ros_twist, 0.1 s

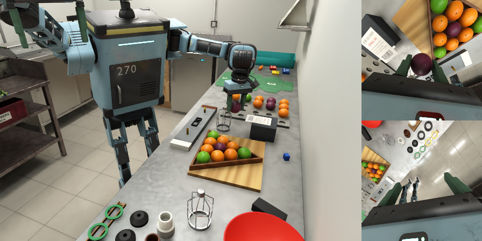R 529 -372 517, 9 0 -100, 0 -100 0, 110. L 493 264 173, -2 -1 -100, -29 -96 1, 51. Base. Camera 1134 -448 608, -73 49 -47, 56 83 0

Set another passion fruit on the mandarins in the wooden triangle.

right_twist: {linear: {x: 0.000, y: 0.000, z: 0.000}, angular: {x: 0.00, y: 0.00, z: 0.00}}
right_gripper: {position: 0.110}
left_twist: {linear: {x: 0.130, y: -0.203, z: -0.044}, angular: {x: 0.00, y: 0.00, z: 0.00}}
left_gripper: {position: 0.045}
cmd_vel: {linear: {x: 0.000, y: 0.000}, angular: {z: 0.00}}
